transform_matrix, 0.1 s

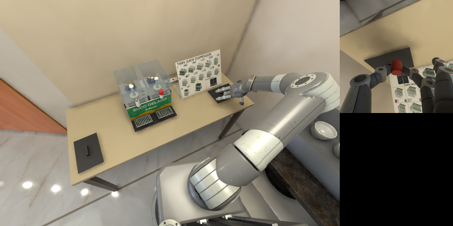R 653 -411 125, 48 -1 -88, 9 99 4, 23, tips 0 -24 175, 30 100 175, 0 22 178, -30 99 175. Base. Camera 11 145 921, 56 -8 -82, -15 -99 0
matrix: -0.872 0.093 0.481 0.653 0.101 0.995 -0.009 -0.411 -0.480 0.040 -0.877 0.125; gripper: 0.023; thumb: 0.000 -0.024 0.175; index: 0.030 0.100 0.175; middle: 0.000 0.022 0.178; ring: -0.030 0.099 0.175
base: 0.000 0.000 0.000

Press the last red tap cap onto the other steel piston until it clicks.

matrix: -0.879 0.058 0.473 0.647 0.071 0.997 0.009 -0.361 -0.471 0.042 -0.881 0.147; gripper: 0.008; thumb: 0.000 0.001 0.164; middle: 0.000 -0.017 0.158
